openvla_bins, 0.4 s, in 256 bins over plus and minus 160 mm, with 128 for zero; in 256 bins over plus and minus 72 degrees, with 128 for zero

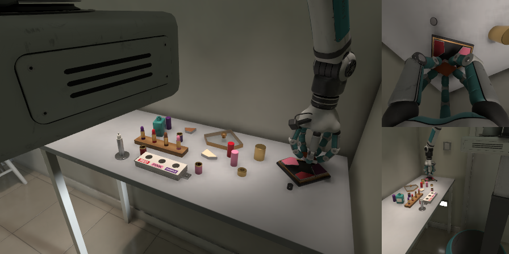R 339 77 681, 0 89 46, 45 -41 79, 35, tips 0 -26 146, 24 -8 146, 15 20 146, -16 21 146, -24 -8 146. Base. Camera 454, -1 -89 -46

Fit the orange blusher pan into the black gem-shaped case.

129 139 133 128 128 129 51 128 128 128 129 128 129 129 128 128 128 127 128 128 128 128 128 128 128
